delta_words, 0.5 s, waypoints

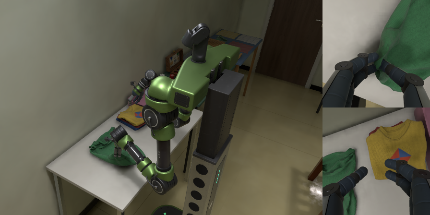R -109 1116 1723, -30 94 17, 65 7 75, 30, tips 0 -24 145, 12 23 146, -12 23 146. L -163 1216 1305, -9 99 6, 5 -5 100, 0, tips 0 10 145, 12 -5 147, -12 -4 146. Base. Camera 1328, 4 55 83, 100 -8 0

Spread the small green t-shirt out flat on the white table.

R right 0 close 1t500500500i500500500m500501500 L left 8 up 66 away 49 tipaway 3 ccw 1 tipleft 5t500478488i500518490m500517490
